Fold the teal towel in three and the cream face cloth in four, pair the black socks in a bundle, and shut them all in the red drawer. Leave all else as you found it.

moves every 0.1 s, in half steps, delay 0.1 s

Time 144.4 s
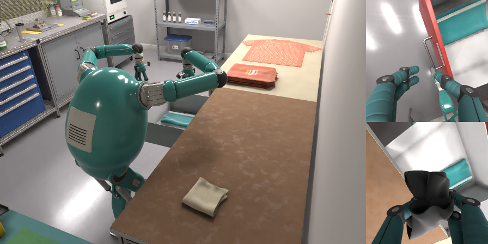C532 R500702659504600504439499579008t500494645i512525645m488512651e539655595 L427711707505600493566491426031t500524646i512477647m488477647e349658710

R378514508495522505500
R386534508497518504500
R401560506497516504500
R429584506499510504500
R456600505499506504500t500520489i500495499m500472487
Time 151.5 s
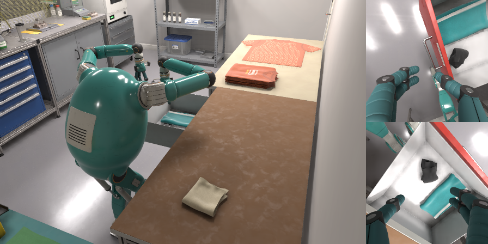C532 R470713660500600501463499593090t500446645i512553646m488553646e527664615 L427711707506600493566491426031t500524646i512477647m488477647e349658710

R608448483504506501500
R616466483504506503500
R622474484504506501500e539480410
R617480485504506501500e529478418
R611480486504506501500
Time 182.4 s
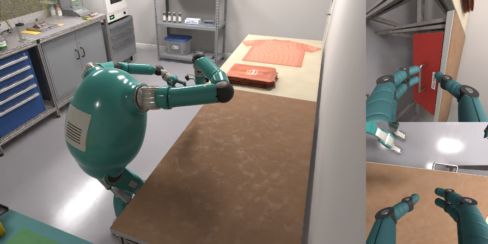C532 R519693620504598517522482596030t500476646i512523647m488523647e539646539 L497730707576557468552418477031t500524646i512477647m488477647e381684711

L500500500
hold
hold
hold
hold
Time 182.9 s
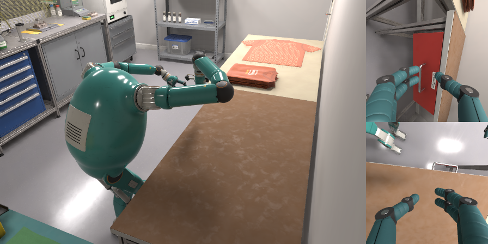C532 R519693620504598517522482596030t500476646i512523647m488523647e539646540 L497730707576557468552418477031t500524646i512477647m488477647e381684711

hold
hold
hold
hold
hold
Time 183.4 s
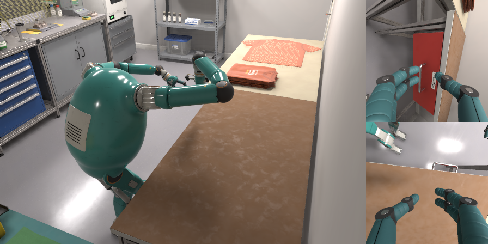C532 R519693620504598517522482596030t500476646i512523647m488523647e539646540 L497730707576557468552418477031t500524646i512477647m488477647e381684711

done
